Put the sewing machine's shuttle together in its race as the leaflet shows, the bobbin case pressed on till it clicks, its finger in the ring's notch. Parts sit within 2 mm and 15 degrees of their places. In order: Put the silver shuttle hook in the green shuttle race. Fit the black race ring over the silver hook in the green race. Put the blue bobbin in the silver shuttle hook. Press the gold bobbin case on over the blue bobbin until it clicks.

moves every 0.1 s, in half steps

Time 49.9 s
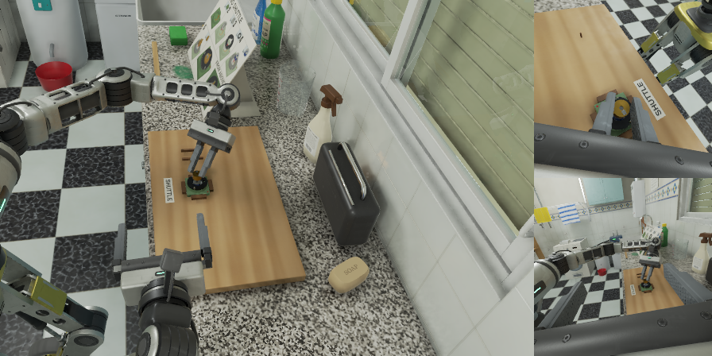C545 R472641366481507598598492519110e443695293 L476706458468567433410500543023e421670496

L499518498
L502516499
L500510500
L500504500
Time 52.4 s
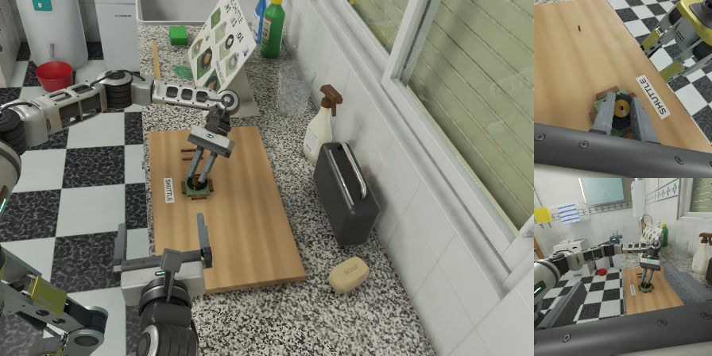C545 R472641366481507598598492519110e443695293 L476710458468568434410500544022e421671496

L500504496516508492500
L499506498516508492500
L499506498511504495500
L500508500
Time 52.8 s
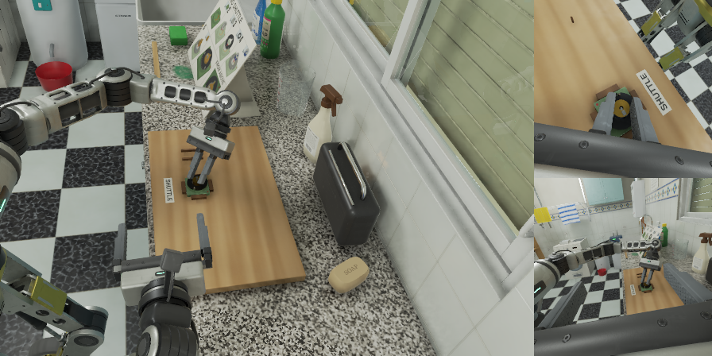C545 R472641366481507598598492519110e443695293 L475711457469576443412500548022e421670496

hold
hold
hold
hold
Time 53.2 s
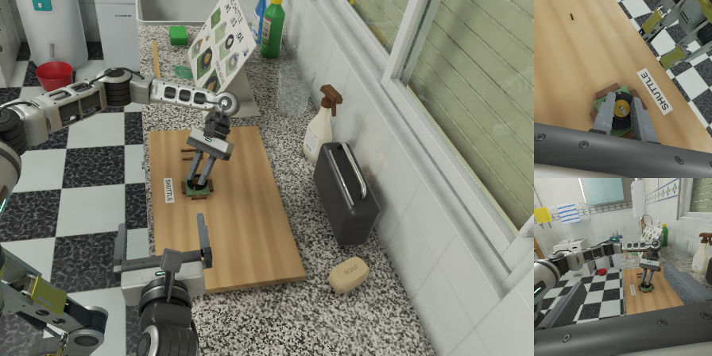C545 R472641366481507598598492519110e443695293 L475711457469576443412500548022e421670496

hold
L500504500
L500506500
L500506500
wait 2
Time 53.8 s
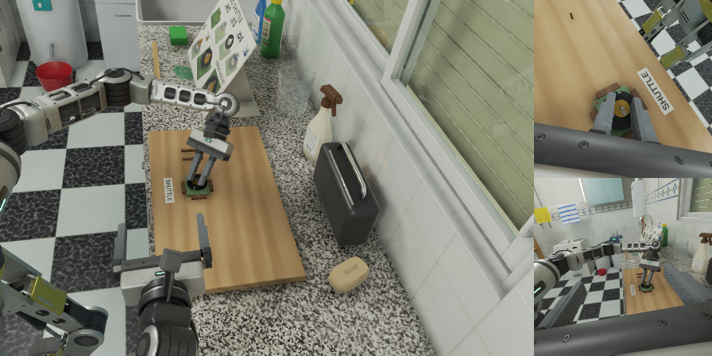C545 R472641366481507598598492519110e443695293 L475712458469576443412500548022e421670496

L500508500
L500514500
L500518500
L500524500
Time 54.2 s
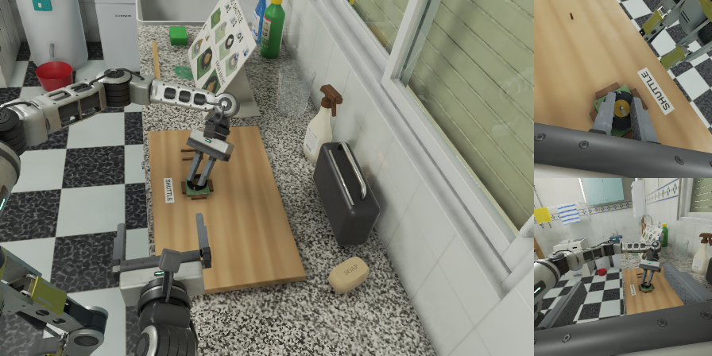C545 R472641366481507598598492519110e443695293 L475712458469576443412500548022e421671496

L500528500
L500532500
hold
hold
L499522498504500500500
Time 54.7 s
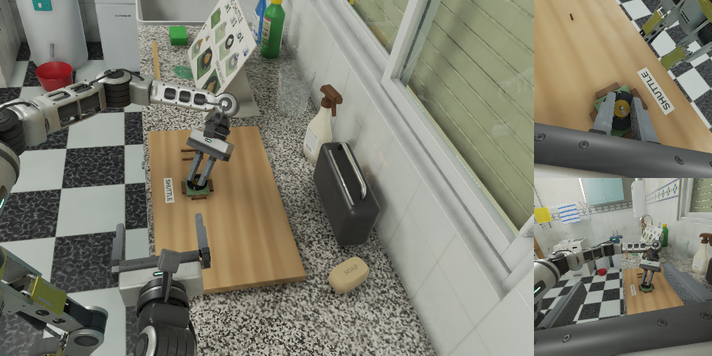C545 R472641366481507598598492519110e443695293 L475712458469575442412501548022e421671496

L499512498
L499506498
L500500500503500501510
L500500500500500500505
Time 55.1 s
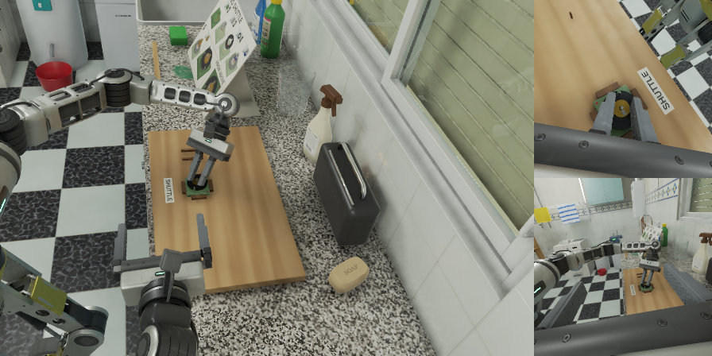C545 R472641366481507598598492519110e443695293 L475712458469576443412500548024e421671496

hold
hold
hold
hold
L500480500
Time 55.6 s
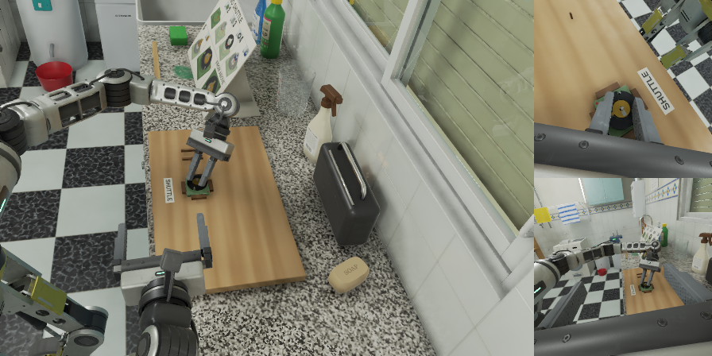C545 R472641366481507598598492519110e444695293 L475712458469576443412500548028e421671496

L502456504500498500511
L504436518496490502500
L508428536491480504523
L509432549487474506500
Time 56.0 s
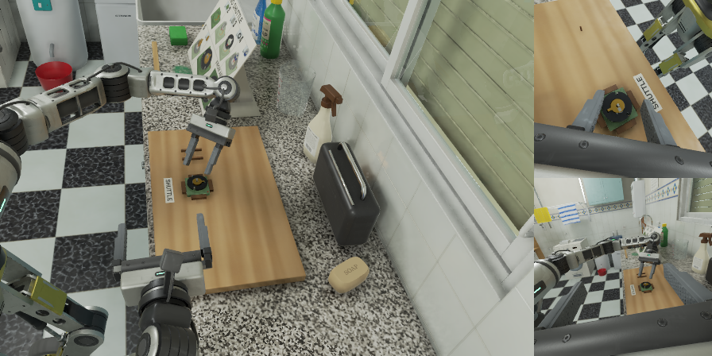C545 R472641366481507598598492519110e443695293 L476700461473574439409500541061e420667497

L508444551487470506516
L508456545486470504500
L507468539486474504500
L506480523490480502500
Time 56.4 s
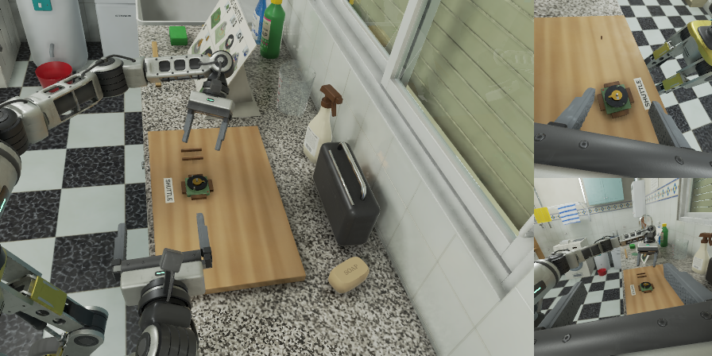C545 R472641366481507598598492519110e443695293 L478690471484567427402500521077e416665500

L504490509492486502500
L501496502496492502500
hold
hold
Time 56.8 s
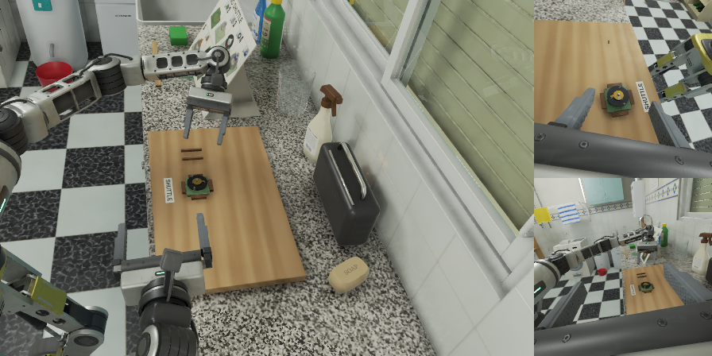C545 R472641366481507598598492519110e443695293 L478689472489564424401500515077e415665501

hold
hold
hold
hold
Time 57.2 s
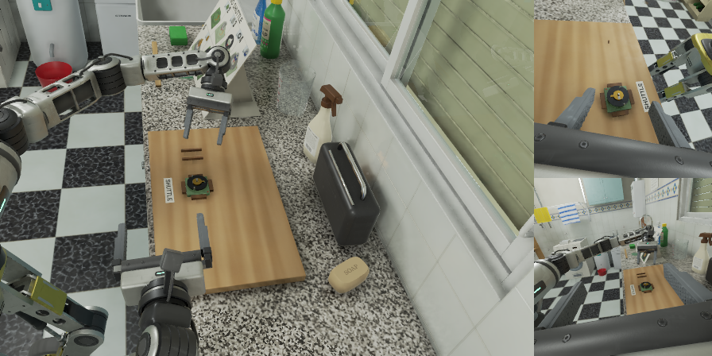C545 R472641366481507598598492519110e443695293 L478689472488564424401500515077e415665501

hold
hold
hold
hold
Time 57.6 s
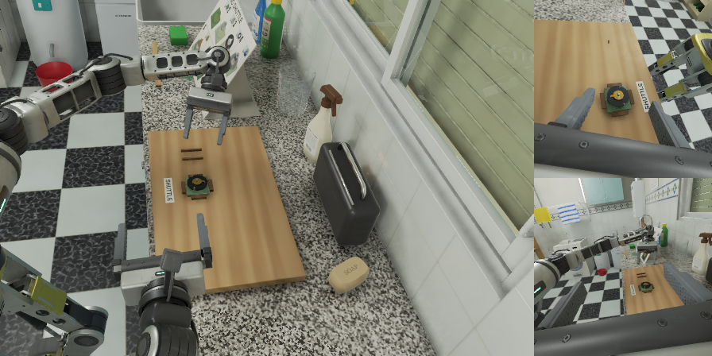C545 R472641366481507598598492519110e443695293 L478689472488564424401500515077e415665501

done
